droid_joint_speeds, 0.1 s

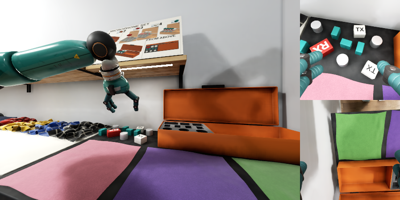R joints 159 -5 90 107 53 108 13, 394 -318 341, 0 0 -100, 0 100 0, 126, tips 0 -75 146, 12 74 147, -12 74 147. L joints 82 73 -35 130 -128 96 -17, 557 237 149, 65 8 -75, 13 -99 0, 81, tips 0 50 146, 12 -48 147, -12 -48 147. Torso joints 349. Base. Head 15 0. Camera 178 23 183, 97 26 0, 26 -97 0

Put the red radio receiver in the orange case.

[0.00, 0.00, 0.00, 0.00, 0.00, 0.00, 0.00, 0.00, 0.000, 0.000, 0.000, 0.000, 0.000, 0.000, 0.000, 0.000, 0.000, -0.01, 0.02, 0.00, -0.01, 0.00, -0.03, -0.01, 0.36, 0.000, -0.015, 0.000, 0.000, 0.000, 0.000, 0.000, 0.000, 0.000, 0.000, 0.000, 0.000, 0.00, 0.00, 0.00]
